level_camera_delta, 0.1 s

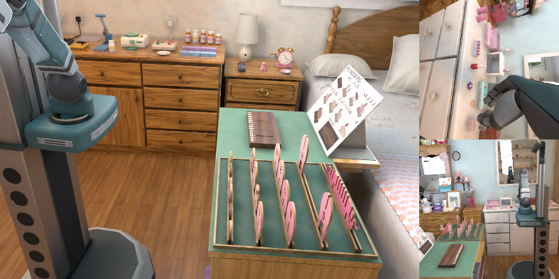R -515 489 367, -52 79 -33, 54 0 -84, 25, tips 15 27 124, 21 66 125, 4 67 125. Base. Camera 706, 2 49 87, 100 -3 0

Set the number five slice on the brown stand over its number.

R501500501500500500501t500500499i500500500m500500500 B500500544
